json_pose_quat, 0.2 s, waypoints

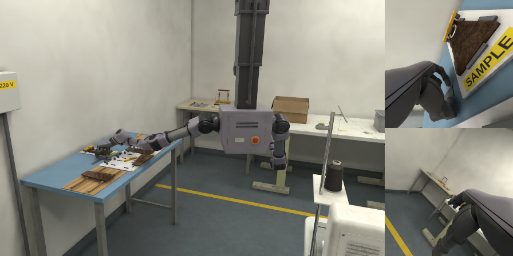R 548 -300 132, 47 0 -88, 88 0 47, 96, tips 15 -12 123, 26 105 124, 5 106 125, -16 106 122, -40 102 103. L 246 926 -3, -50 23 -83, -24 -96 -12, 14, tips 14 -25 108, 22 -65 110, 5 -45 62, -12 -43 56, -28 -41 50. Base. Camera -1644 342 773, 96 -2 -28, -2 -100 1
{"right": {"position": [0.548, -0.300, 0.132], "rotation": [0.172, 0.686, 0.686, 0.172], "gripper": 0.096, "thumb": [0.015, -0.012, 0.123], "index": [0.026, 0.105, 0.124], "middle": [0.005, 0.106, 0.125], "ring": [-0.016, 0.106, 0.122], "little": [-0.040, 0.102, 0.103]}, "left": {"position": [0.246, 0.926, -0.003], "rotation": [0.093, -0.952, 0.102, 0.273], "gripper": 0.014, "thumb": [0.014, -0.025, 0.108], "index": [0.022, -0.065, 0.110], "middle": [0.005, -0.045, 0.062], "ring": [-0.012, -0.043, 0.056], "little": [-0.028, -0.041, 0.050]}, "base": [0.000, 0.000, 0.000]}

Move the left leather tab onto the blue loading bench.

{"left": {"gripper": 0.023, "thumb": [0.016, -0.021, 0.109], "index": [0.023, -0.073, 0.110], "middle": [0.005, -0.043, 0.071], "ring": [-0.012, -0.042, 0.061], "little": [-0.028, -0.040, 0.055]}}
